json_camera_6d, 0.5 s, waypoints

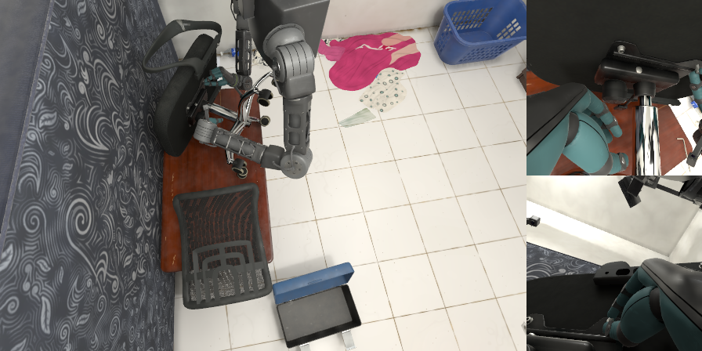R -255 -422 1379, -90 35 -27, 13 -38 -92, 0, tips 15 38 124, 16 57 125, 7 45 63, -10 43 56. L -200 -238 1331, 52 -33 79, 83 -3 -56, 22, tips 15 -29 124, 21 -66 126, 4 -66 125, -12 -66 122. Base. Camera 1839, 1 -34 -94
{"right": {"position": [-0.255, -0.422, 1.379], "rotation": [0.425, 0.856, -0.296, 0.127, -0.380, -0.916], "gripper": 0.000, "thumb": [0.015, 0.038, 0.124], "index": [0.016, 0.057, 0.125], "middle": [0.007, 0.045, 0.063], "ring": [-0.010, 0.043, 0.056]}, "left": {"position": [-0.200, -0.238, 1.331], "rotation": [-0.206, -0.944, -0.258, 0.826, -0.026, -0.563], "gripper": 0.022, "thumb": [0.015, -0.029, 0.124], "index": [0.021, -0.066, 0.126], "middle": [0.004, -0.066, 0.125], "ring": [-0.012, -0.066, 0.122]}, "base": [0.000, 0.000, 0.000]}

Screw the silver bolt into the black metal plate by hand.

{"right": {"position": [-0.256, -0.422, 1.379], "rotation": [0.436, 0.821, -0.368, 0.162, -0.474, -0.865], "gripper": 0.001, "thumb": [0.017, 0.044, 0.122], "index": [0.016, 0.053, 0.124], "middle": [0.007, 0.045, 0.063], "ring": [-0.010, 0.043, 0.056]}, "left": {"position": [-0.201, -0.239, 1.331], "rotation": [-0.206, -0.944, -0.259, 0.826, -0.026, -0.563], "gripper": 0.022, "thumb": [0.015, -0.028, 0.124], "index": [0.021, -0.066, 0.126], "middle": [0.004, -0.066, 0.124], "ring": [-0.012, -0.066, 0.122]}, "base": [0.000, 0.000, 0.000]}
